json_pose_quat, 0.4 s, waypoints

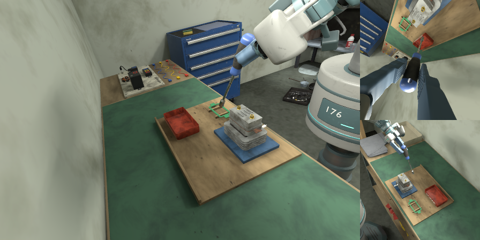R 561 -69 1175, 22 -75 -63, 93 36 -11, 31. Base. Camera 862 238 1317, -29 -77 -57, -87 46 -16
{"arm": {"position": [0.561, -0.069, 1.175], "rotation": [0.326, 0.491, 0.757, -0.283], "gripper": 0.031}, "base": [0.000, 0.000, 0.000]}

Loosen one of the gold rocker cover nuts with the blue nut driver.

{"arm": {"position": [0.525, -0.078, 1.179], "rotation": [0.188, 0.801, 0.520, -0.228], "gripper": 0.017}}
